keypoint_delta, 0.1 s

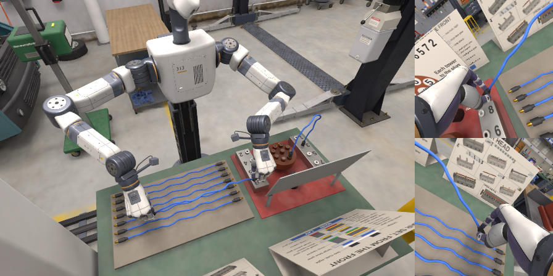R -232 767 350, 13 99 4, 33 0 -94, 3, tips 17 33 124, 16 59 125, 7 45 63, -10 43 56, -22 41 51. L 162 767 490, -13 99 -5, -33 0 94, 4, tips 16 -34 124, 16 -59 125, 7 -46 62, -10 -43 56, -22 -42 51. Base. Camera 902, -3 73 68, 100 4 0

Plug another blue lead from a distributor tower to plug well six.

R520496517538491509535491518t500509497i501490497m500500500r500500500l501499501 L531497522465491483463491492t500487496i502512496m500500500r500500500l501500500 B500500500
